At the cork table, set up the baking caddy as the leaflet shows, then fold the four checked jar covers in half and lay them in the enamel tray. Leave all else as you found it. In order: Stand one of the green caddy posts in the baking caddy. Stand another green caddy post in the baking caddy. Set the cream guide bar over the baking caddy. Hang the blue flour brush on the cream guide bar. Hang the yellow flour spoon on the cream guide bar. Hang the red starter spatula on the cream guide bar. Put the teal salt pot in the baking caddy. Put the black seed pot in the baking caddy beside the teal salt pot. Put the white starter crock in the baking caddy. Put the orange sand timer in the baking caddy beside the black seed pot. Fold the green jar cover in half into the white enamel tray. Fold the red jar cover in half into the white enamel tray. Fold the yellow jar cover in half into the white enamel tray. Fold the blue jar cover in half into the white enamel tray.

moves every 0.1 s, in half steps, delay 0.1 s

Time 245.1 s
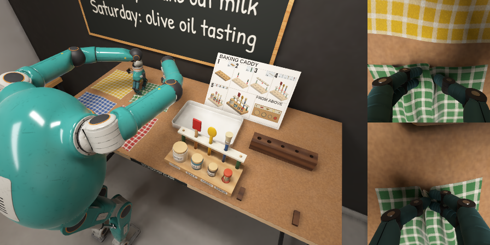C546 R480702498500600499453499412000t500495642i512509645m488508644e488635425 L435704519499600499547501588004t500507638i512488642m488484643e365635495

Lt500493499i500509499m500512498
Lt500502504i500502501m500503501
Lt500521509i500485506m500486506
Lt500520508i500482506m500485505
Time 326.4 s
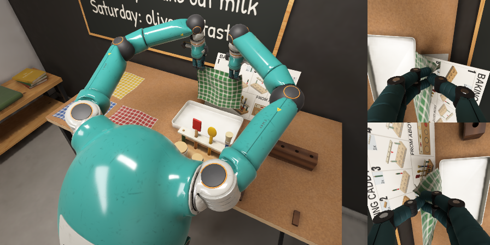C546 R559636455517594529457534416000t500485642i512494643m488494643e576602372 L522637478517594529543466584000t500507644i512496646m488497646e440601449

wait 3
R504502505502500499500 L502502506
R507506512 L506506511502500499500
R513512520502500499500 L511514517504500499500
R515516526503500498500 L512522521504500499500
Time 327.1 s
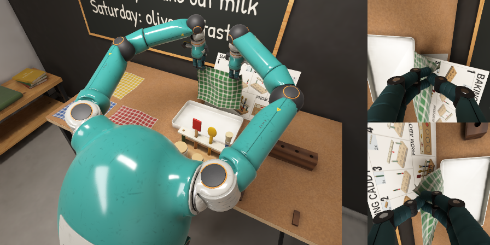C546 R560637457517594530457534417000t500485642i512494643m488494643e575603373 L523638480517594530543466583000t500507644i512496646m488497646e441602449

R512524521 L509530518
R508532514 L505538509
R505538506 L501542502e496512505
R501542502 L500542500498500501500
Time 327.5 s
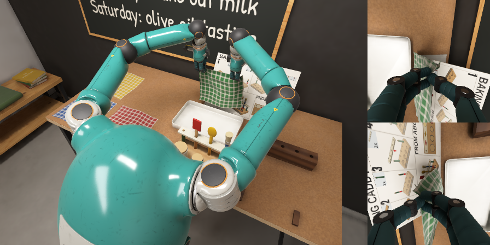C546 R563643461518593531457536417000t500485642i512494643m488494643e575607374 L524645483517593531543464583000t500507644i512496646m488497646e442606450

R500544497498500501500 L499540498
R499542496497500502500e506512498 L495540494496500501500
R493542488497502502500 L490540487496500501500
R488538481497500502500 L487538480495500504500
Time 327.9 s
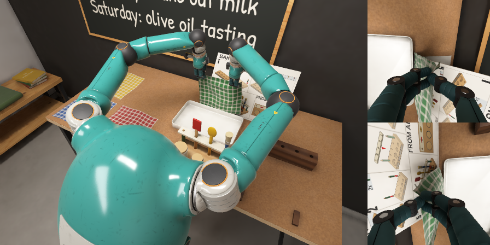C546 R563652460517594529457534417000t500485642i512494643m488494643e577611374 L524654482517594529543467584000t500507644i512496646m488497646e440609451

R487538477495500504500 L484538477495500504500
R488538474494500505500 L486536475494500502500
R486536475495500504500 L486538478494500502500
R486538475494500502500 L486536478495500504500
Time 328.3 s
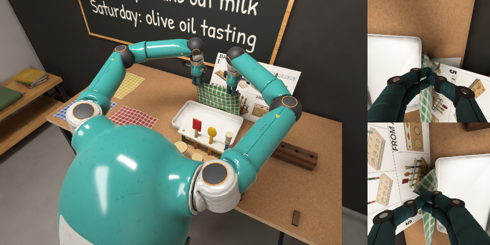C546 R560661455515595526456530416000t500485642i512494643m488494643e580615372 L521662477515596525544471585000t500507645i512496646m488497646e437613452

R486538475492500503500 L484538477494500505500
R486538475492500503500 L486538475494500505500
R486538475494500505500 L486538475492500503500
R485538474494500505500 L484538477492500503500
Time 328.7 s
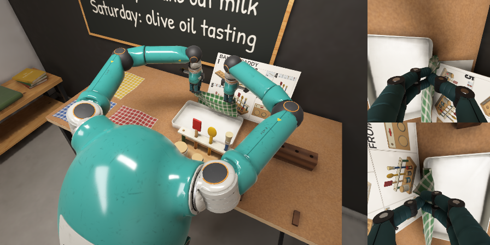C546 R556669450513597522455525414000t500485642i512494643m488494643e582619370 L518671471512597521545475586000t500507645i512496646m488497646e435617453

R485538474492500503500 L484536477494500505500
R488538474492500503500 L486538475494500505500
R486538475494500505500 L487536477492500503500
R486536475494500505500 L486536475492500503500
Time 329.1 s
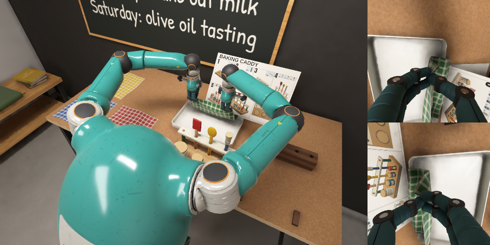C546 R553677445510598517455520413000t500485642i512494643m488494643e583623369 L515679466509598517546481587000t500507645i512496646m488497646e434620454

R486534475492500503500 L484534477494500505500
R486532475492500503500e505508494 L484532477494500505500
R486528475494500505500 L486526475492500503500
R487522477494502505500 L486520475492500503500
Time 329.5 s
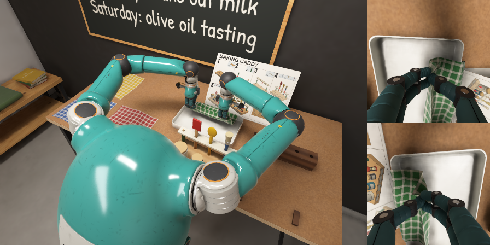C546 R550685439507599512454514412000t500485642i512494643m488493643e584625368 L511686461506599511546487588000t500507645i512497646m488497646e433624454

R486520475492500503500 L486518478495500504500
R486518475492500503500 L486520478495500504500
R486518475494500505500 L484520477492500503500
R486518475495500504500 L484518477492500503500
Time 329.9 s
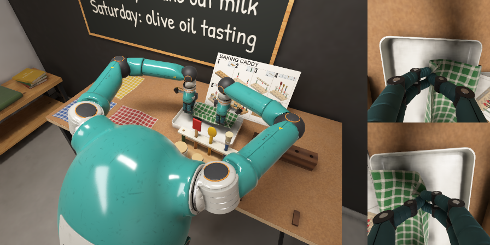C546 R547689434504600507453508412000t500485642i512494643m488493643e585628367 L508691455504600507547492588000t500507645i512497646m488497646e431626455

R486518475494500502500 L486518475495500504500
R487518477494500502500 L487518477495500504500
R491514482495500504500 L491514485495500504500
R494508489 L493508491
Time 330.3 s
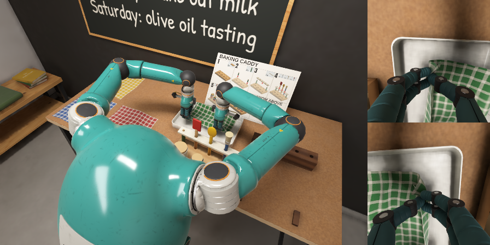C546 R544693429502600503453504412000t500485642i512494643m488493643e586630366 L506694450502600503547497588000t500507645i512497646m488497646e430628455

hold
R499502498
hold
hold
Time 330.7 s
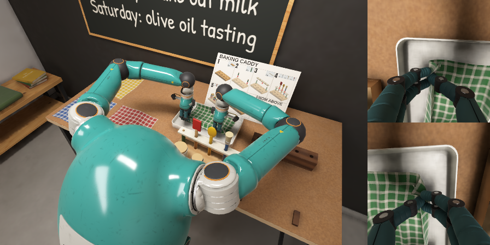C546 R543694428501600503453503412000t500485642i512494643m488493643e586630366 L505695449501600502547498588000t500507645i512497646m488497646e430628455

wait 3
Rt500520490m500486491
Rt500515494i500495496m500495496 Lt500482489i500513493m500513492
Rt500504500i500512502m500513502 Lt500499497i500497498m500497498
Rt500495503i500522503m500521503 Lt500511501i500487501m500487501
Rt500492503i500525503m500525503 Lt500513501i500485501m500485501
Rt500492503i500519502m500521502 Lt500513502i500486502m500487502
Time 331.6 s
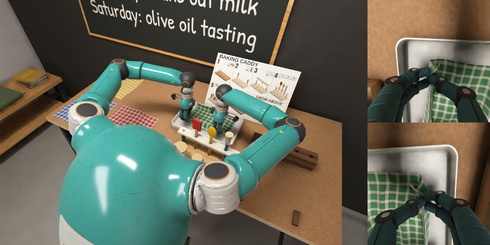C546 R543694428501600503453503412000t500486643i512503644m488503644e586630366 L505695449501600502547498588000t500508643i512493645m488493645e430628455

Ri500509501m500510501 Lt500506501i500494501m500494501
Rt500499500 Lt500501500m500498500
Li500501500
Ri500499500m500499500 Lt500499500
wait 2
R501496502 L500496500
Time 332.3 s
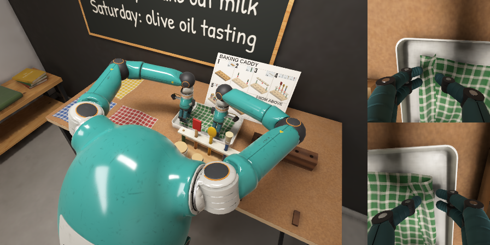C546 R543694428501600503453503412024t500479645i512520646m488520646e586630366 L505695449501600502547498588020t500519645i512482647m488482647e430628455

R501490502 L500492500
R500482500 L501482502
R500478500t500495500i500505500m500505500 L501476502t500504500i500496500m500496500
R505478504t500490500i500511500m500511500 L505476506t500513500i500488500m500488500
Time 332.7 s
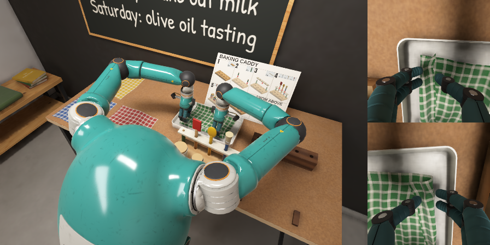C546 R543691428501600503453503412024t500479645i512520646m488520646e586629366 L505692450501600502547498588020t500519645i512482647m488482647e430626455

R509480508m500510500 L509480511t500512500i500488500
R518486517 L514486522
R524494522 L519494531
R523504520 L519504531
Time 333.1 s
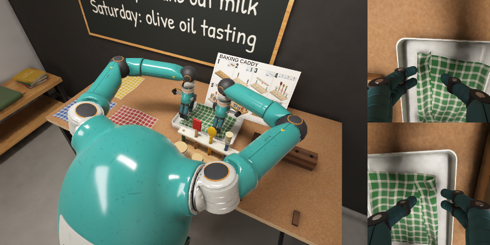C546 R546688430501600502453503412044t500469645i512530646m488530646e586627366 L507689453501600502547498588044t500531645i512470647m488470647e432625454

R519512518497498500500 L517512525498498501500
R515518516496498501500 L513520520496498501500
R513524513 L512524519
R514526512498498501500 L512526519498498501500
